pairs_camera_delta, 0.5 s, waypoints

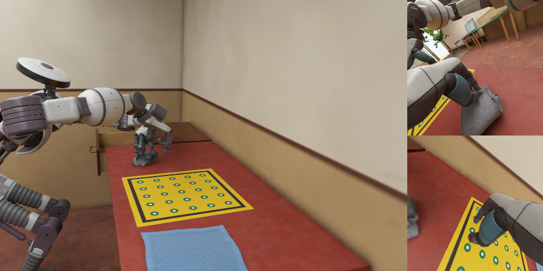R -199 68 1455, -3 96 26, 95 -5 32, 17, tips 21 31 153, 23 84 155, 8 54 93. L -320 90 1633, -9 100 2, 24 0 97, 0, tips 22 -49 151, 29 -69 154, 6 -69 153. Base. Camera 1379, 4 -96 -26

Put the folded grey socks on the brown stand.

R: grip=-1 thumb thumb_x=+0 thumb_y=+0 thumb_z=-1 index index_x=+0 index_y=+0 index_z=+0 middle middle_x=+0 middle_y=+0 middle_z=+0 | L: position x=-1 y=+3 z=-6 grip=+32 thumb thumb_x=-1 thumb_y=+19 thumb_z=+2 index index_x=+1 index_y=-15 index_z=+1 middle middle_x=+0 middle_y=-16 middle_z=+2
